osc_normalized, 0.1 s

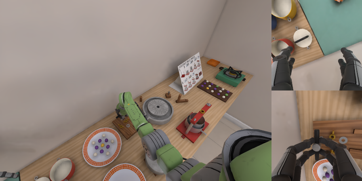R 650 -69 91, 28 13 -95, -86 -40 -31, 7, tips 19 -11 145, 18 12 146, -18 12 146, -18 -11 146. L 373 549 189, -1 0 -100, 6 100 0, 126, tips 19 74 146, 18 -74 147, -18 -73 147, -18 73 147. Base. Camera 113 -22 849, 69 -21 -69, -29 -96 0

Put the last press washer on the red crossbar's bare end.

[0.000, -0.002, 0.056, 0.000, 0.000, 0.000, 1.00, 0.000, 0.000, 0.000, 0.000, 0.000, 0.000, 0.000, 0.000, 0.000, 0.000, 0.000, 0.000, -0.006, -0.041, -0.007, -0.014, 0.005, -0.081, -0.77, 0.000, -0.022, 0.000, 0.000, 0.027, 0.001, 0.000, 0.032, 0.000, 0.000, -0.032, 0.000, 0.000, 0.000, 0.000]
